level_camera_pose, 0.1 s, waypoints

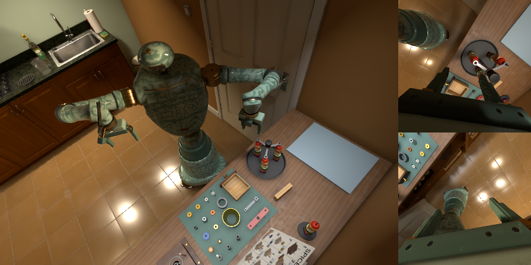R -484 700 510, 0 100 0, -99 0 -17, 110. L 109 853 608, 2 100 0, 87 -2 -50, 70. Base. Camera 1980, -15 80 58, 98 19 0
R379675377500600500401500483110 L527713402502600500587498450070 B500500500

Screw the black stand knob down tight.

L524713405501600500587499451070
